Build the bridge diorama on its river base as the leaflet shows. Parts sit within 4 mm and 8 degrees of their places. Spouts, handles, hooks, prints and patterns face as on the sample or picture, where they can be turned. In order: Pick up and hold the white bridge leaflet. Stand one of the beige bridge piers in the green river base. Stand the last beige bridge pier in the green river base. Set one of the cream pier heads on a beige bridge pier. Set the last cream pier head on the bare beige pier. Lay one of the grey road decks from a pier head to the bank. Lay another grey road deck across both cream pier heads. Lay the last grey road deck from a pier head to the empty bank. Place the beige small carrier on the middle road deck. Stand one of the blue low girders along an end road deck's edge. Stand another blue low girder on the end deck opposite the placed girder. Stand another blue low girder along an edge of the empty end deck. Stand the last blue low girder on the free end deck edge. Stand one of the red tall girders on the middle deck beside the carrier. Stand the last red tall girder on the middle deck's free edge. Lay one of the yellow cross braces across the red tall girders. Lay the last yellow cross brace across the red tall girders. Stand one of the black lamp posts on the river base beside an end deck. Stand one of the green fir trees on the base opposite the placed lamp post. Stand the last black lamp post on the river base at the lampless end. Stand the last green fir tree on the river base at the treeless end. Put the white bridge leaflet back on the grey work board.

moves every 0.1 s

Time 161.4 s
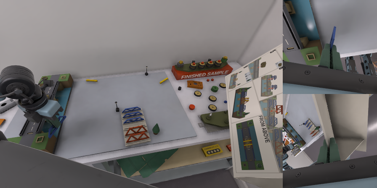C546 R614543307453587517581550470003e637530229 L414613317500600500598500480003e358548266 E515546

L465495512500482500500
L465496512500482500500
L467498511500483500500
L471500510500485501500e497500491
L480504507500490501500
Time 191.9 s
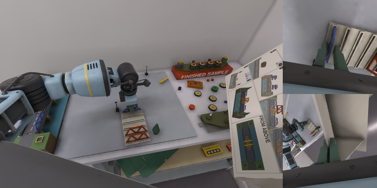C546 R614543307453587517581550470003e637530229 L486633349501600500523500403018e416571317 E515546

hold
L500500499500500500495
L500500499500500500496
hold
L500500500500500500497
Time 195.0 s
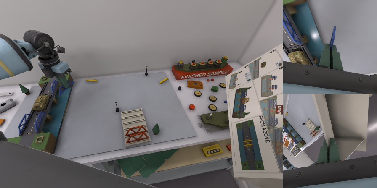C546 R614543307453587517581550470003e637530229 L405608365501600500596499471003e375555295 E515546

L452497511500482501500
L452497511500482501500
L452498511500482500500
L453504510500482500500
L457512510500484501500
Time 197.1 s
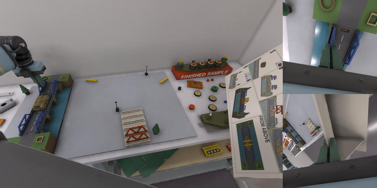C546 R614543307453587517581550470003e637530229 L369616374499600501598500518003e377557297 E515546

L499507497500500500500
hold
hold
hold
hold
L499503499
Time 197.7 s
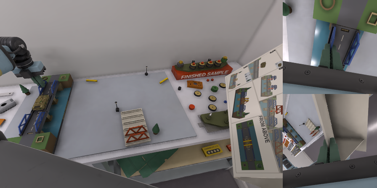C546 R614543307453587517581550470003e637530229 L369616373499600502598500518003e376557297 E515546

L499500499
L499498500502500500500
L498497502505500500500
L499499501
L500503499502500500500
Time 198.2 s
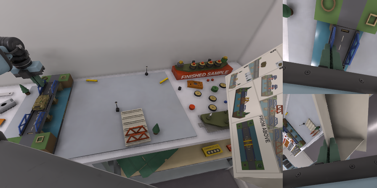C546 R614543307453587517581550470003e637530229 L369616374499600506598500518003e374556294 E515546

L502503498
L502502496499500500500
L501504497496500500500
L500505498494500499500
L500504500
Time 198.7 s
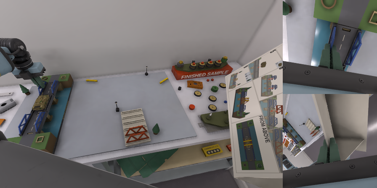C546 R614543307453587517581550470003e637530229 L369617373500600502598500518003e375557295 E515546

L500504501
hold
hold
hold
L500506500
L500510500
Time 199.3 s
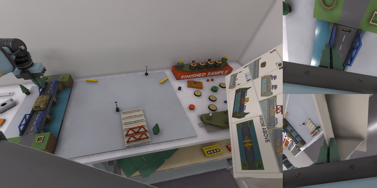C546 R614543307453587517581550470003e637530229 L369618373500600502598500518003e376557296 E515546

L500509500
hold
hold
hold
L500505500
L500502500499500500511
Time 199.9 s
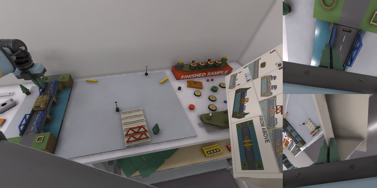C546 R614543307453587517581550470003e637530229 L369618373499600502598500518003e376558296 E515546

L500501500
hold
hold
L500498500
L500493500
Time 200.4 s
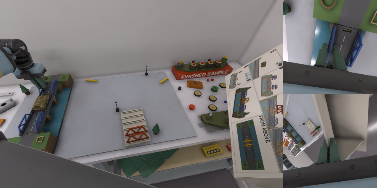C546 R614543307453587517581550470003e637530229 L369618373499600501598500518014e376557296 E515546

L500487500
L500482500
L503480498500501500500
L514484493500505500500
L526490488500510500504
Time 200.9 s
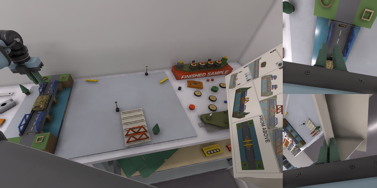C546 R614543307453587517581550470003e637530229 L372609372499600501599500515014e374554294 E515546

L537495483500513499500
L544498479499515499500
L547500478499517500500
L548501478500517500500
L548501478500517499500
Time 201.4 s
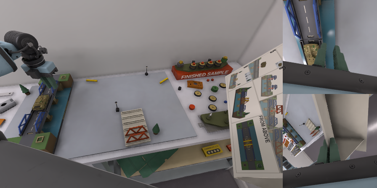C546 R614543307453587517581550470003e637530229 L396608361499600502599501486018e370554289 E515546

L548501478499517499500
L548501479499517499500e503499504
L548501479499517499500
L547501479499517500500
L547502478500517500500
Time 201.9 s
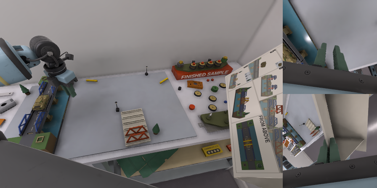C546 R614543307453587517581550470003e637530229 L422608350500600500589500454018e372555292 E515546

L547501478500517500500
L547501478499517500500
L547501479499517499500
L547501479500517499500e521503520
L547500478500517500500
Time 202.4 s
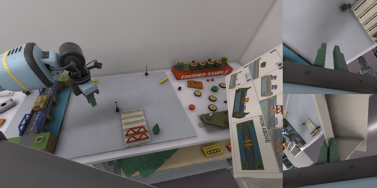C546 R614543307453587517581550470003e637530229 L449609338501600500569500428018e381558301 E515546

L547500479500516500500
L547500479500517500500
L546501479500517500500
L546501479500517500500
L546503479500516500500
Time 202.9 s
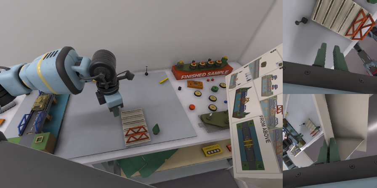C546 R614543307453587517581550470003e637530229 L475609326500600500543500410018e400561313 E515546

L544506480500515500500
L539509482499514500500
L527510488499510499500e525504506
L514511494500505499500
L505506498
